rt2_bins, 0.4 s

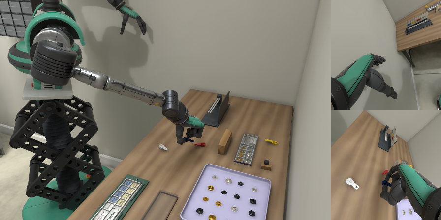R 423 -504 55, 0 1 -100, 90 44 0, 5, tips 18 32 107, 19 59 108, 6 45 63, -10 43 56, -22 42 51. L 421 201 306, 0 1 -100, -94 34 0, 96, tips 15 12 123, 21 -106 124, 4 -106 125, -13 -107 122, -28 -104 102. Base. Camera 80 -1226 597, 30 83 -46, 94 -35 -1

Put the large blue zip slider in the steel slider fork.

0 155 158 128 129 130 57 255 127 127 128 127 128 128 128 128 128 128 128 128 128 128 128 128 128 128 128 128 128 0 128 128 128 128 128 128 128 128 128 128 128 128 128 128 128 128 128 128
